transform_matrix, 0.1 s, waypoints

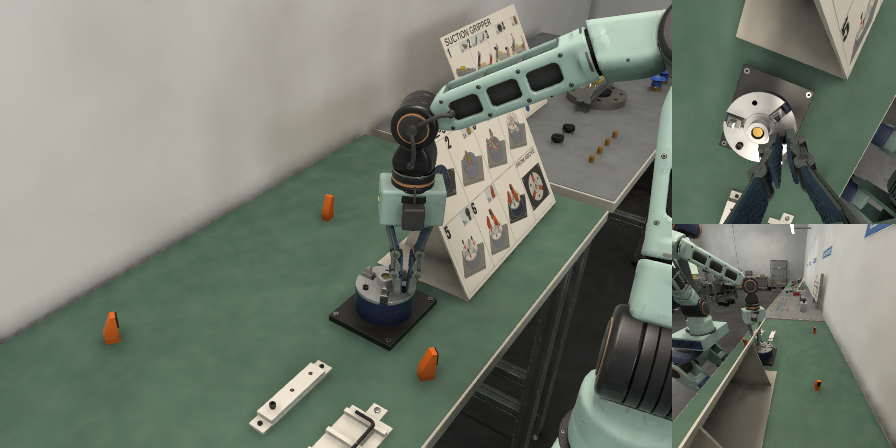R 413 -107 935, 1 1 -100, -80 -60 -1, 8. Base. Camera -5 614 1573, 51 -67 -54, -79 -61 0
matrix: 0.595 -0.804 0.006 0.413 -0.804 -0.595 0.006 -0.107 -0.002 -0.008 -1.000 0.935; gripper: 0.008
base: 0.000 0.000 0.000

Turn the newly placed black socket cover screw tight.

matrix: 0.144 -0.990 0.000 0.411 -0.990 -0.144 0.006 -0.105 -0.006 -0.001 -1.000 0.935; gripper: 0.000
